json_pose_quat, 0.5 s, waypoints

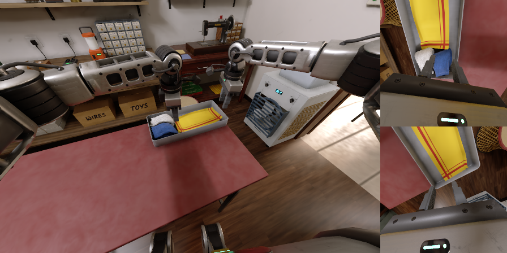R 562 -216 121, 7 5 -100, 100 0 7, 40. L 508 -2 123, 9 -2 -100, -100 0 -9, 40. Base. Camera 119 -10 457, 68 -9 -73, -13 -99 0
{"right": {"position": [0.562, -0.216, 0.121], "rotation": [0.006, 0.706, 0.707, 0.043], "gripper": 0.040}, "left": {"position": [0.508, -0.002, 0.123], "rotation": [0.026, -0.707, 0.706, -0.037], "gripper": 0.040}, "base": [0.000, 0.000, 0.000]}

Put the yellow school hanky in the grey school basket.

{"right": {"position": [0.527, -0.234, 0.136], "rotation": [-0.017, 0.707, 0.707, 0.010]}, "left": {"position": [0.469, 0.000, 0.137], "rotation": [-0.009, -0.708, 0.706, -0.016]}}
